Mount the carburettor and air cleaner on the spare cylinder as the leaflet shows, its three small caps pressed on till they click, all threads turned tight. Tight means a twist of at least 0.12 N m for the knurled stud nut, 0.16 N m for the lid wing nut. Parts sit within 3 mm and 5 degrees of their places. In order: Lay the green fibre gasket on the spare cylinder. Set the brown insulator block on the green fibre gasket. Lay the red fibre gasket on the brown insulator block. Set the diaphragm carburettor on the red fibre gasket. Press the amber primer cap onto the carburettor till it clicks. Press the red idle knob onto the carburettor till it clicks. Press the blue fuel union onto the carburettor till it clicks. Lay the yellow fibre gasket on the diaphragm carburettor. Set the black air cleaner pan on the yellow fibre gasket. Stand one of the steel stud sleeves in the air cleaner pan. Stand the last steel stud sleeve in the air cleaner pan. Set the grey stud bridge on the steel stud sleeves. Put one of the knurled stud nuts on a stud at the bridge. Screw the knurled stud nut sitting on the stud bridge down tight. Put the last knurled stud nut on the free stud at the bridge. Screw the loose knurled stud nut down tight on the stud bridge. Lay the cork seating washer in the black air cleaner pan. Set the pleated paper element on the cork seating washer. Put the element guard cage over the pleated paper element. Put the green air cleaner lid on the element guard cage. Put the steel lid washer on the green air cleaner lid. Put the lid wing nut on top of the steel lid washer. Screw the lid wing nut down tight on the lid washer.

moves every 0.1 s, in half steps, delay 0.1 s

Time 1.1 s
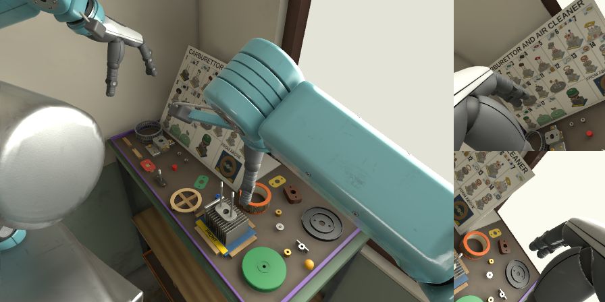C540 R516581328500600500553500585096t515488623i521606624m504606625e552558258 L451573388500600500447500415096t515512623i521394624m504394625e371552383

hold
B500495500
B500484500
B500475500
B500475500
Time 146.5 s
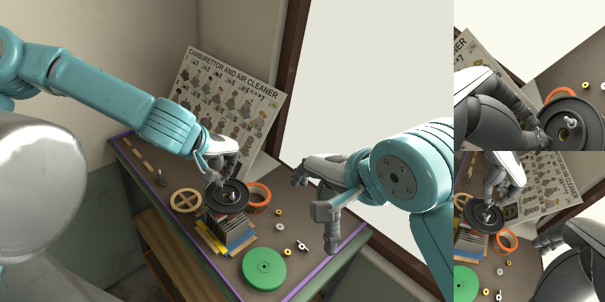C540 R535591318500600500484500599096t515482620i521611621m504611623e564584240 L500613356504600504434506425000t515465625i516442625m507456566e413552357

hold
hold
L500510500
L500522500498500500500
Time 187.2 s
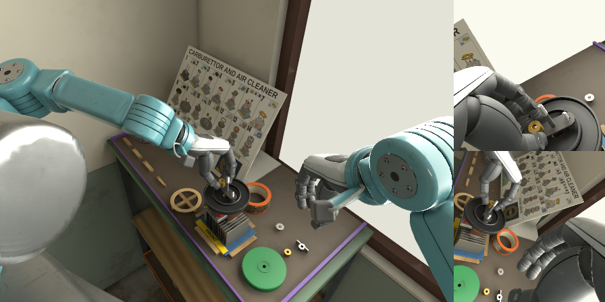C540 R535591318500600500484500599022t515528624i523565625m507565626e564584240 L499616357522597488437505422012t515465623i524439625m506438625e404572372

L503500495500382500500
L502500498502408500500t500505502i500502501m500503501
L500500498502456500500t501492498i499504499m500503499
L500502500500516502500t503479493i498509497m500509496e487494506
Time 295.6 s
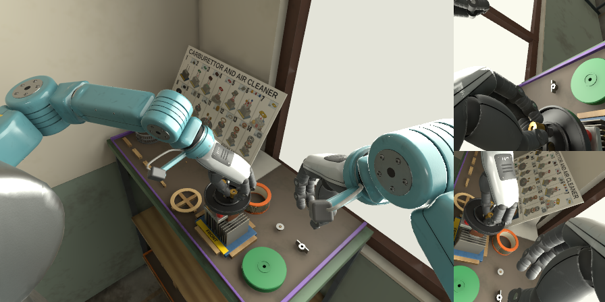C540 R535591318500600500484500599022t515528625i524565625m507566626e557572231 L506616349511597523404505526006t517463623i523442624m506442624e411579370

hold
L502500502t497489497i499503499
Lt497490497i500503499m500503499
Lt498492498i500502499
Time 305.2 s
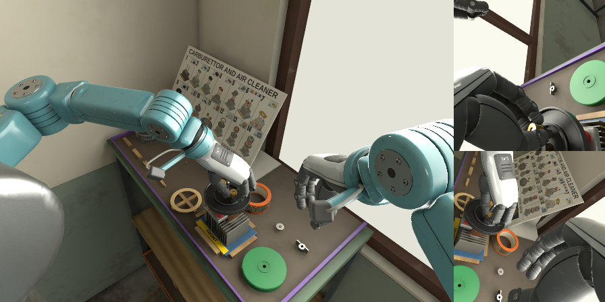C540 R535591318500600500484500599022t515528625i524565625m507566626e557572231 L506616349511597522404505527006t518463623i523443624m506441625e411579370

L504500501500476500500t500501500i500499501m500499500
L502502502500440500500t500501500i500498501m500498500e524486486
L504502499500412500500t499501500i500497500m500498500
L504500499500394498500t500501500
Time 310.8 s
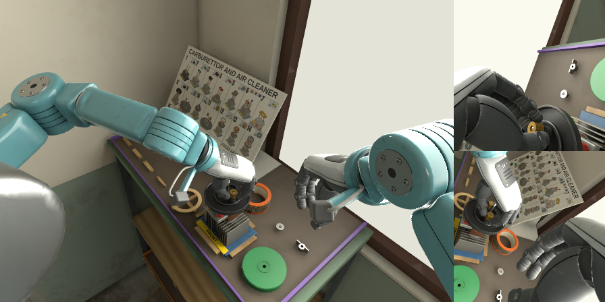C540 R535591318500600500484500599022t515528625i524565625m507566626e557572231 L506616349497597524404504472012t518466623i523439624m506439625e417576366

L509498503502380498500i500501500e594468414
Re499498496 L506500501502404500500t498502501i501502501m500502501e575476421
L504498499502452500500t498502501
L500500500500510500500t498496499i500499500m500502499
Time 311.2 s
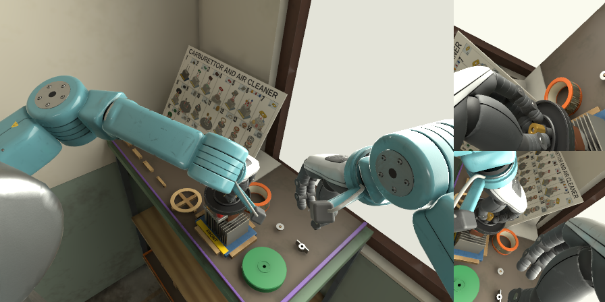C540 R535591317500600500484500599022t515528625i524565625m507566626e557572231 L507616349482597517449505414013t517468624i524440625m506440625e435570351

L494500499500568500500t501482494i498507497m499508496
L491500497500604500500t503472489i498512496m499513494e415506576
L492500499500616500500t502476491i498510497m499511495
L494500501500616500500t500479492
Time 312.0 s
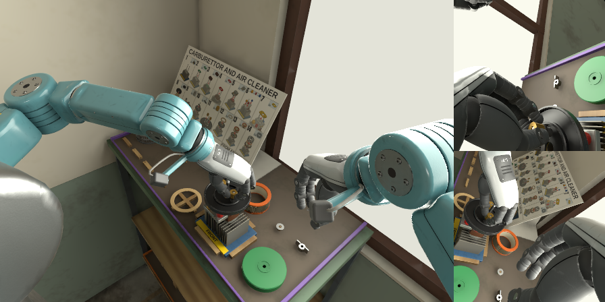C540 R535591318500600500484500599022t515528625i524565625m507566626e557572230 L506616349510597523403505522006t519463624i523441625m505442625e411578369

L504502499500466500500t499501500i500499500m500499499e513496494
L504502497500428500500t499501500i500498500m500498500
L504502497500404500500t500501500i500497500m500498500
L506500499500390500500i500498500
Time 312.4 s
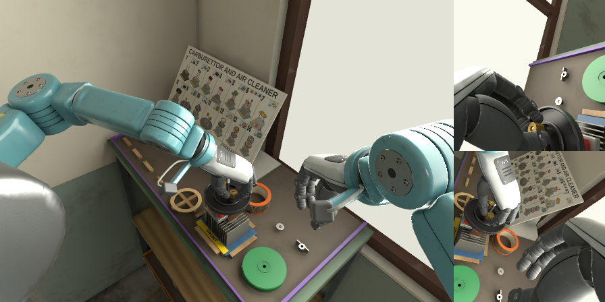C540 R535591318500600500484500599022t515528625i524565625m507566626e557572231 L506616349502597524401504490011t518465624i523440625m505440625e414577368

L508500501500382500500m500499500
Re500500500 L509500503502380500500e595472412
L507498503502406500500t496502501i500501501m501499501e575482423
L502498500502456500500t498489497i500504499m501504498
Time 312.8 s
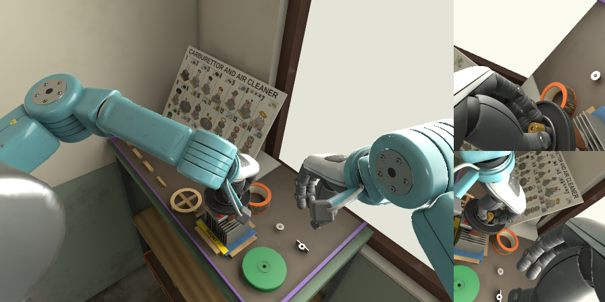C540 R535591318500600500484500599022t515528625i524565625m507566626e557572231 L507616349483597518442505419013t518467624i523438625m505439625e432570354

L498502498500516500500t500477491i499510496m500511495
L494502499500572500500t503469486i498514494m499515493e444498553
L492500501500606500500t501475489i498510496m499513494
L492500501500618500500t500477490i498508497
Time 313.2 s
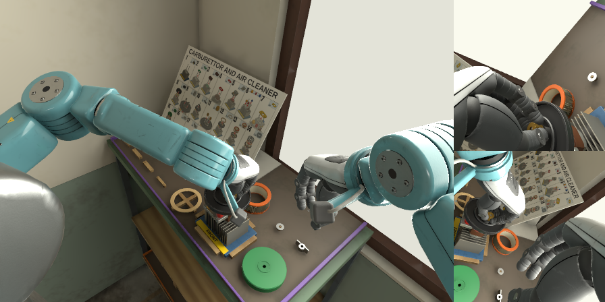C540 R535591317500600500484500599022t515528625i524565625m507566626e557572230 L506616348488597521424505435004t519461622i523443623m505441624e431570354

L494500503500616500500t497480492e413536566
L497500505500608500500t496483493i499507498m501510495e429532548
L499498506500594498500t495485494i499506498m501509496
L503498506500558498500t494488495i500505499m501507497
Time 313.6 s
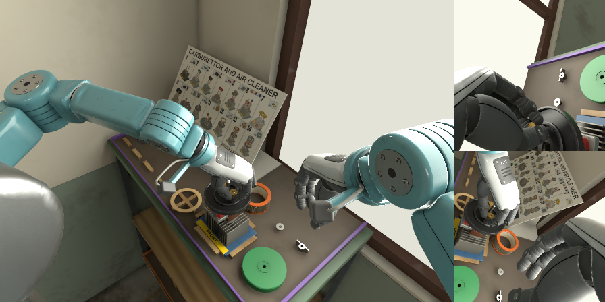C540 R535591318500600500484500599022t515528625i524565625m507566626e557572230 L506616349506597524401504510004t520460623i523443624m506441624e413576368

L505500503500522498500t494490496i500503499m500506497
Lt493492497i500502500m500505498
Lt493493498i499500500m500504498
Lt495495498
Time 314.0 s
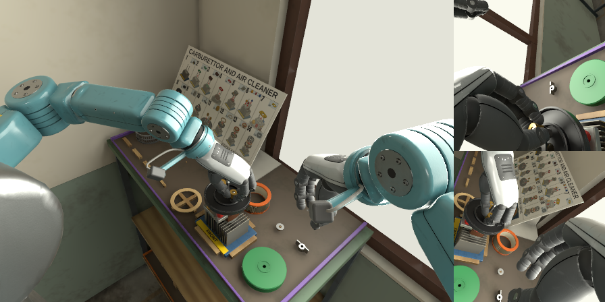C540 R535591318500600500484500599022t515528625i524565625m507566626e557572231 L506616349511597522404505527006t519462623i524443624m506441625e411579370

L505502503500498498500t499498499i500500499m500501499
L503502504500490498500t501499500i501500500m500499500
L502502502500458500500t501500500i501499500e515490492
L504502499500424502500t501501500i500498500m500498500
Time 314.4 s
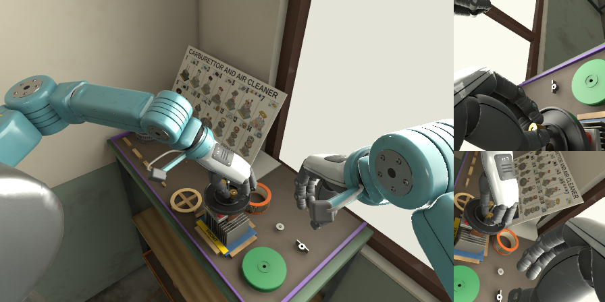C540 R535591318500600500484500599022t515528625i524565625m507566626e557572231 L506616349509597522402505520008t519464624i524442624m507440625e411579370

L506502499500402500500i500498500
L506500499502390498500m500499500
L506498501502382500500t500500499i500499500
Re500500502 L509500503502380500500t498501500i500496501e595478412
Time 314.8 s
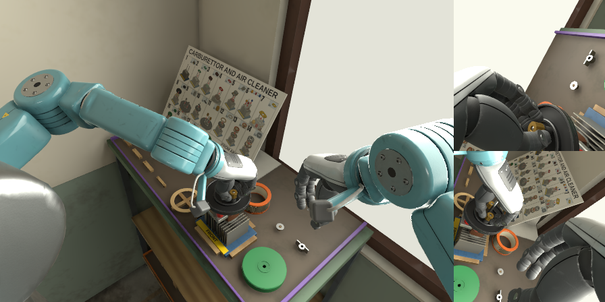C540 R535591318500600500484500599022t515528625i524565625m507566626e557572231 L506617349491597523415505448012t520466624i524440624m507438625e422573362

L506500501502412500500t496501500i500497501e570486428
Lt497488497i499504499m499506498
L498500500500524500500t500475490i498512496m499512495
L496500499500576500500t503469486i497516495m499515493e436498559
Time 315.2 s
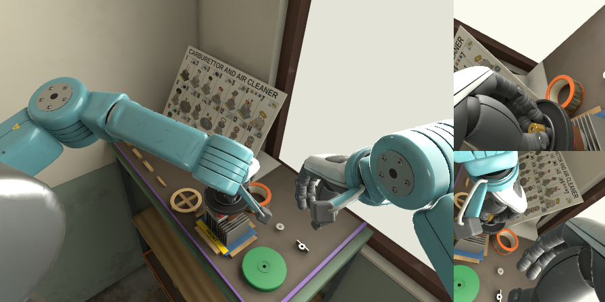C540 R535591317500600500484500599022t515528625i524565625m507566626e557572231 L507616349482597517448505415009t517464623i523440624m506440624e436570349

L494500499500608500500i498511496
L492500501500620500500t501473488
L494500503498616500500t498477490i499509496m500512494e415540566
L497500505498606500500t495482492i499509497m500510495e434532545
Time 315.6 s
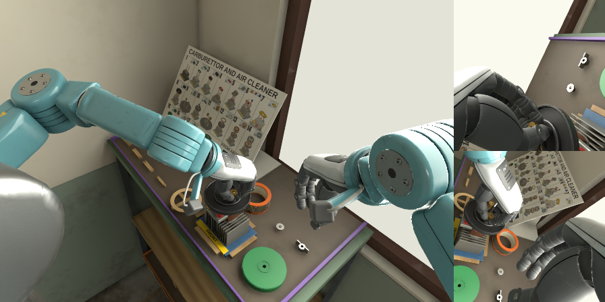C540 R535591318500600500484500599022t515528625i524565625m507566626e557572231 L506616349498597525403505475003t522459622i523442624m506442624e420572363

L501500504500590498500t496489495i499506498m500506497
L502500502499552496500t499496499i499502500m499502499
L504500501500506498500t500500499i499499500m499500500
L504502499500458500500t500501500i500498500m500499500e517494491
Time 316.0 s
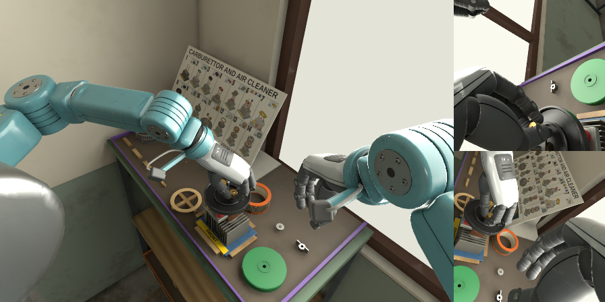C540 R535591318500600500484500599022t515528625i524565625m507566626e557572231 L506616349511597522403505525005t522461623i523441625m506441624e411579370

L504502499500422500500t500501500i500498500m500498500
L506502499500400500500
L506500499500388500500m500499500
L508498499502382498500t500499499
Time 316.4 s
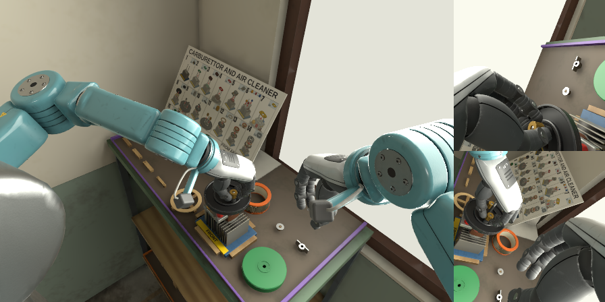C540 R535591318500600500484500599022t515528625i524565625m507566626e557572231 L506617349495597524406504466010t522464623i523439625m505439624e418574365

Re500500500 L509500503502382500500t495502501i500497501m501499501e593478412
L507500503502416500500t494502501i500499501e564484431
L502498500502468500500t496488497i499505499m500505498
L498500498500530500500t500475489i499513495m499512494
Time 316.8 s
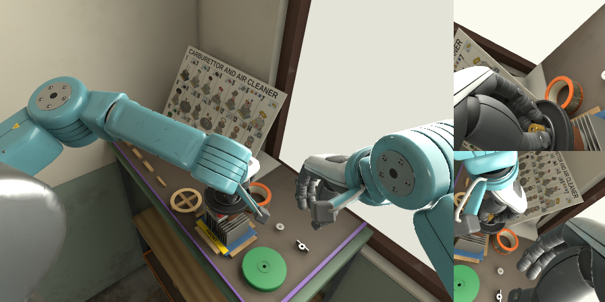C540 R535591317500600500484500599022t515528625i524565625m507566626e557572231 L507616349481597516450505413013t518466624i523437626m506438625e435570350

L494500499500582500500t502471487i498514495m499513494e435498561
L492500501500610500500t501476489i499510496
L492500503500618500500t499479491i499507497
L494500503498614500500t496483493m500510496e419540563
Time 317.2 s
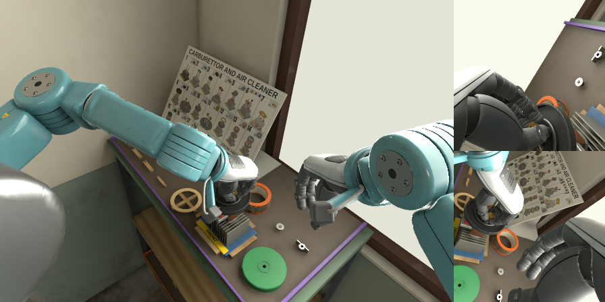C540 R535591317500600500484500599022t515528625i524565625m507566626e557572231 L506617348493597524410505457002t521460622i523443624m505442624e425570359

L497500505498606500500t494485494i499506498m501508496e434534545
L501498504500588498500t496491497i499504499m500505498
L503498504499548496500t499498499i500501500m500502499
L503500504500502498500t499500500i500499500m499500500
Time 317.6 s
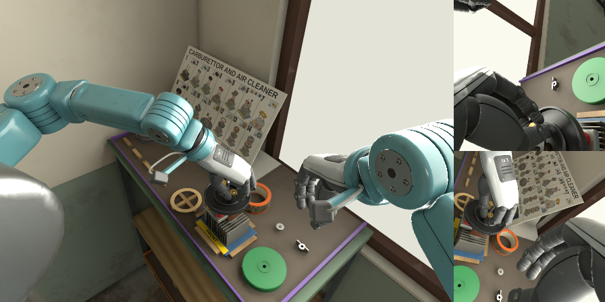C540 R535591318500600500484500599022t515528625i524565625m507566626e557572231 L506616349510597522403504523003t523460623i524443624m505442624e411578369

L504500501500454500500t498501500i500498500m500498500e515492492
L504500499500420500500t498501500i500497500m500497500
L504500499500398498500i500498500
L506500499502386498500
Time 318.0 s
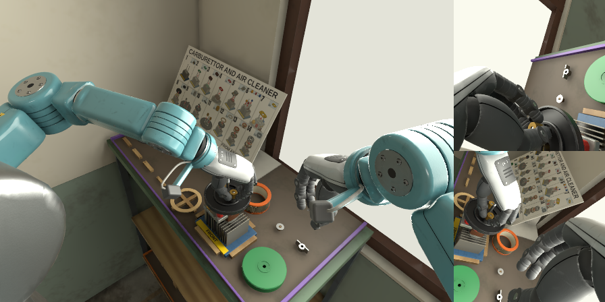C540 R535591318500600500484500599022t515528625i524565625m507566626e557572231 L506616349500597524401504484008t522463623i524440624m505439624e415576367

L508500501502382500500
L511500502502384500500t493504501i500496501m501499501e594484416
L506500501502422500500t494500500i500498501m501499500e561494440
L502500500500474500500t496486496i499504499m501506498
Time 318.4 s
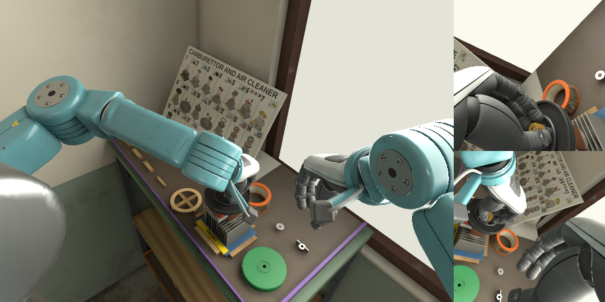C540 R535591318500600500484500599022t515528625i524565625m507566626e557572231 L507616349482597517446505416013t519466624i524438625m505438625e433571352

L496502501500536500500t501473489i498512496m500512495
L494502499500586500500t503469485i497514494m499514493e431498564
L492500501500612500500t502473487i498509496m499512494
L492500503498618500500t499476489i499508497m500512494
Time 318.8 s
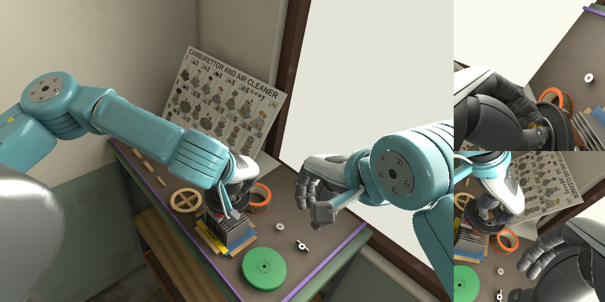C540 R535591317500600500484500599022t515528625i524565625m507566626e557572231 L506617348489597523420505440003t520460622i523443623m505441624e429570356

L495500505498614500500t496480491
L499500504500604498500t494482492m500510495e438536542
L501500504500584498500t496489495i499506498m500507497
L503500504500544498500t499498499i499500500m500501499
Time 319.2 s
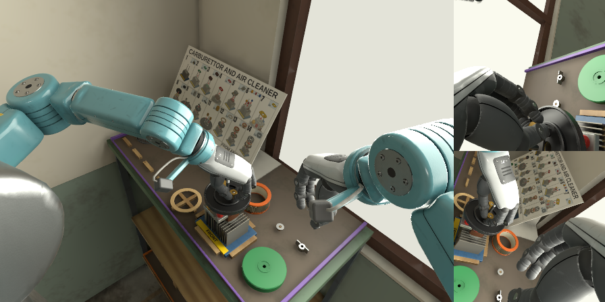C540 R535591318500600500484500599022t515528625i524565625m507566626e557572231 L506616349508597523401504514002t522459622i524442623m505442624e413578369

L504500501500498498500t500501500i499499500m500499500
L504502499500450500500i500498500m500498500e522490488
L504502499500416500500t499500500
L506500499500396498500i500499500
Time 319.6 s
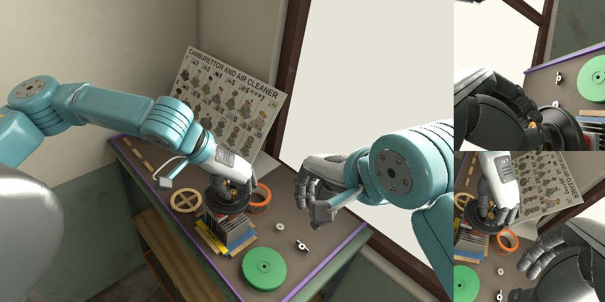C540 R535591318500600500484500599022t515528625i524565625m507566626e557572231 L506617349504597524400504501007t522462623i523440624m505440624e413579369

L508500499500386498500
L508500501500382500500t500498499e593466421
L509500503502386500500t493504501i500495502m501500501e589474413
L506500501502426500500t494499500i500497501e558490442
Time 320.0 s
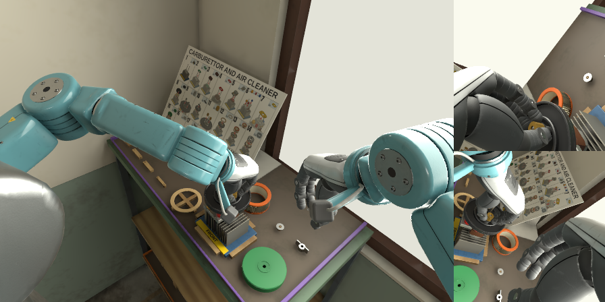C540 R535591318500600500484500599022t515528625i524565625m507566626e557572231 L506616349485597519433504426010t521464623i523439624m506439624e429572357

L502500500502480500500t496485495i499504499m500506498
L496502501500542500500t502473488i499513496m499512494
L494500499500590500500t503473488i499512496m499512494
L492500501500612500500t503473487m500513493e409514579
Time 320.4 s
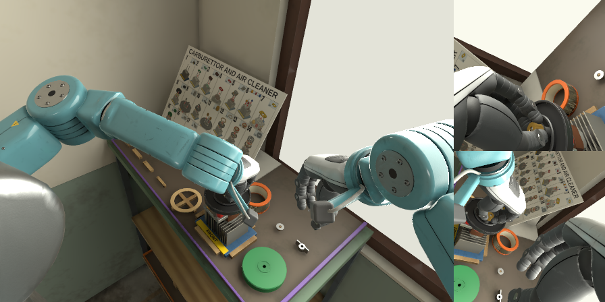C540 R535591317500600500484500599022t515528625i524565625m507566626e557572231 L506617348485597520433505426006t518462623i523442624m506440624e433570352

L494500503498618500500t500475489i498509497e408528573
L496498503498612500500t497479491m500512494
L498498502498604498500t494482492m499511495e440538542
L502498502499582496500t496490496i499505498m499506497
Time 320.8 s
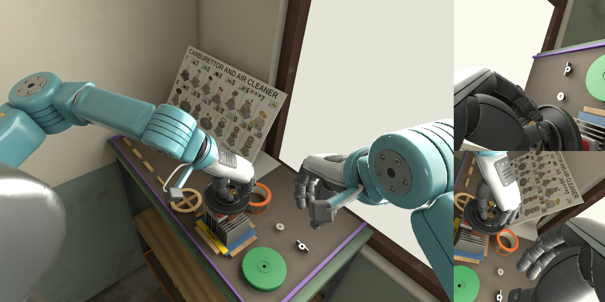C540 R535591318500600500484500599022t515528625i524565625m507566626e557572231 L506617349503597524400504499001t524458622i523441624m506442624e416576367

Lt498500500i500501500m501500500
L504500501500492498500t498501500i501499500m501498500
L504500499500446500500t498502500i501498500m501497500e520490489
L502500498500416500500i500498500
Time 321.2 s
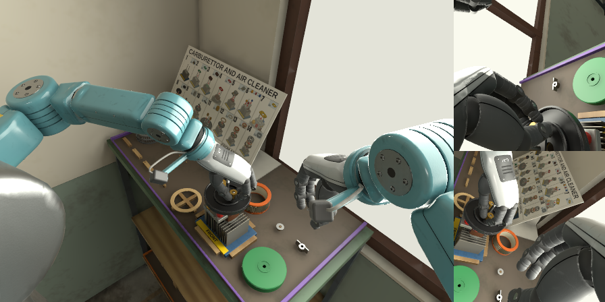C540 R535591318500600500484500599022t515528625i524565625m507566626e557572231 L506617349508597523401504515004t525460622i523441624m506441624e411579370

L506500497500396500500
L508500499500384500500
L508500501502380500500t499498499e592464419
L509500503502388500500t491506502i501499501m500498501e586474416
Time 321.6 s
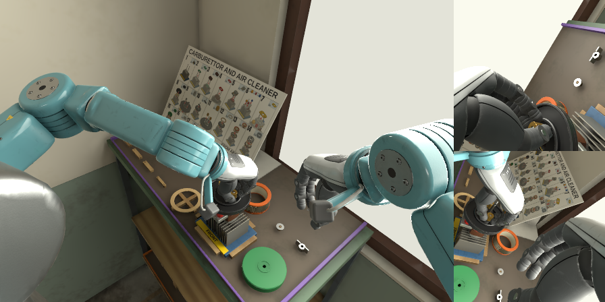C540 R535591318500600500484500599022t515528625i524565625m507566626e557572231 L506617349489597521420504440008t524462622i523439624m506439624e425573361

L504500501502432498500i501501501e552488443
L500500500502486500500
L496502501500546500500t497501500i500499500
L493500497500592500500t500487496i499504498m500506498
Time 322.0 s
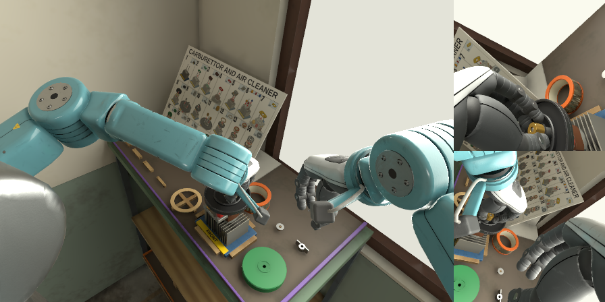C540 R535591318500600500484500599022t515528625i524565625m507566626e557572231 L507617349482597518445505417014t516468624i524440625m506437625e436570350

L491500497498614500500t502475490i498510496m499512495e408520581
L494500499498620500500t503469486i497514495m499515493e408532573
L496500503500612500500t502473488i498512496
L498498502500604498500t502475489i498511496m500511495e441536540
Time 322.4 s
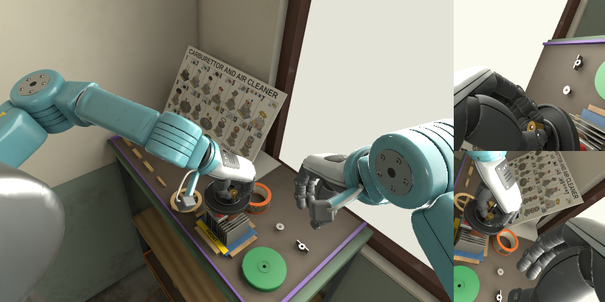C540 R535591318500600500484500599022t515528625i524565625m507566626e557572231 L506617349500597525402504483005t517462623i523442624m506441624e419574364

L503498504498578498500t501477490i498511496m500510495
L504500501497538496500t500480492i498509497m499509496
Lt497484493i498507497m499507496
Lt496487495i499506498m500506497
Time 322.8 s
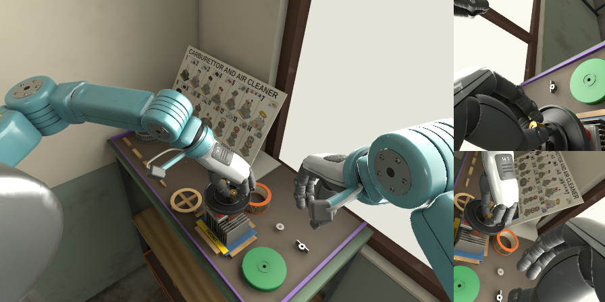C540 R535591318500600500484500599022t515528625i524565625m507566626e557572231 L506616349511597522404505526006t519462623i523441625m506441624e411579370

Lt496490496i499505498m500504498
Lt498494498i500503499m500502499
L506502499500498498500t500499500i499500500m499500500
L504502499500476500500t500501500i500499500m500499500
L504504499500440500500i500498500m500498500e526488486
L504504497500412500500t501501500i500497500m500497500
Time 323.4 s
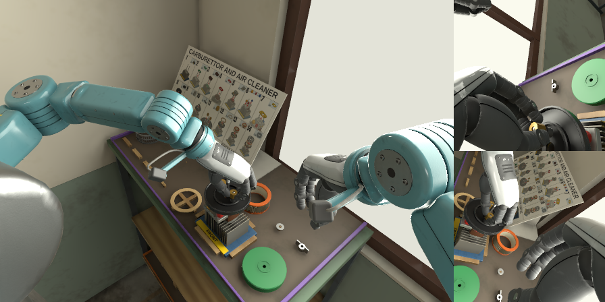C540 R535591318500600500484500599022t515528625i524565625m507566626e557572231 L506616349509597523402505519009t518464624i523440625m505441625e411578369

L506502497500396498500i500498500m500498500
L508500499502384500500t501500499
L508500501502380500500e596464416
L508498501502392500500t497503501i501501501m501502501e583472412
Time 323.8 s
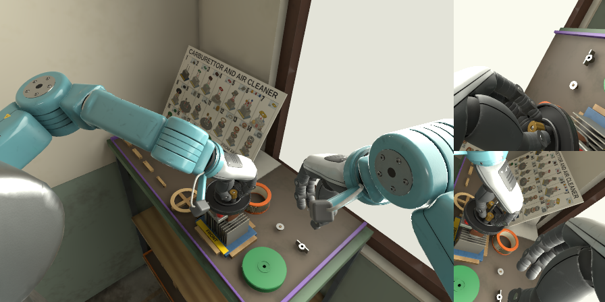C540 R535591318500600500484500599022t515528625i524565625m507566626e557572231 L506617349491597522415504448013t519466624i523438625m505438625e425573360

L504498501502436500500t497504501i501502501m501503501e548492448
L500500500502492500500t497503501i500503500
L496500499500552500500t499495499m500502499
L493500497500596500500t500485496i499506498m500505497e424502569
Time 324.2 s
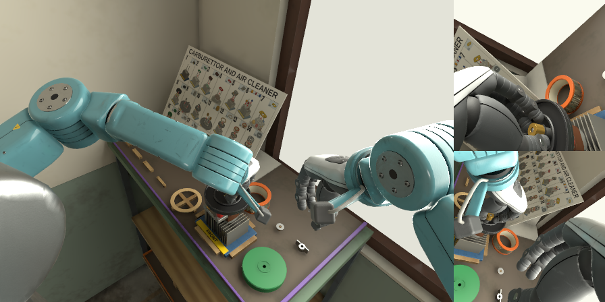C540 R535591318500600500484500599022t515528625i524565625m507566626e557572231 L507617349482597517448505415014t516469624i524439626m506441625e435570350

L491502497500614500500t502477492i498509497m499509495
L494500499498618500500m499509496
L496500501498610500500i498509497m499509496e428538554
L498500502500602498500t500485495
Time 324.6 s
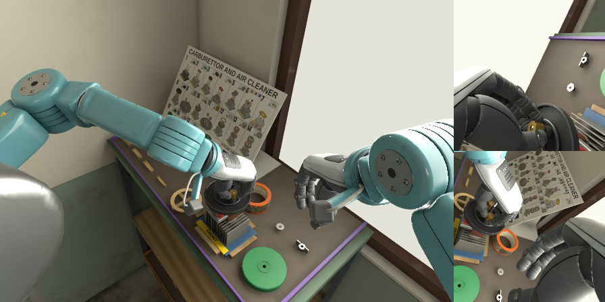C540 R535591318500600500484500599022t515528625i524565625m507566626e557572231 L506617349498597525403504475006t516463623i523441625m506442624e418574365

L502500502500572498500t500493498i500504499m500504499e471528521
Lt499500500i501500500m501500500
L504502499500480500500t498501500i500499500m500499500e508500497
L504504499500438500500t498502500i500498500m500498499e526490486
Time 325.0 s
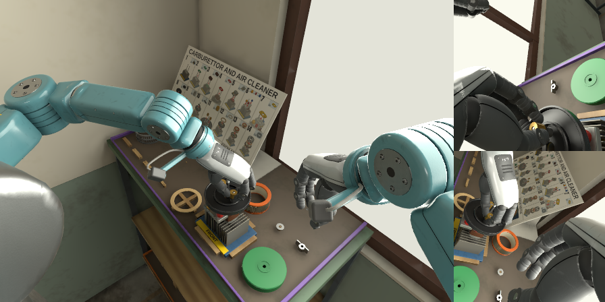C540 R535591318500600500484500599022t515528625i524565625m507566626e557572231 L506616349511597523403505525007t519464623i524441625m505442625e411579370

L504504497500410500500m500498499
L506502497500392498500
L508500499500382498500
L509498503500380500500e594468418
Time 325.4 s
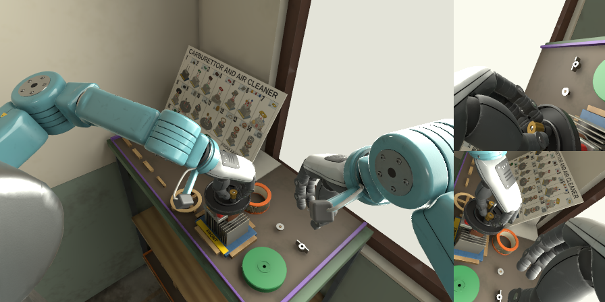C540 R535591318500600500484500599022t515528625i524565625m507566626e557572231 L506617349496597524406504466012t516466623i524439625m505440624e420574364

L507498503502396500500t499503501i500502500m501502501e582476416
L504498501504442499500t499494498i500503499m501502499
L500500500502496500500t501481493i499509497m500507497
L496500499500556500500t503470487i498514495m499512494
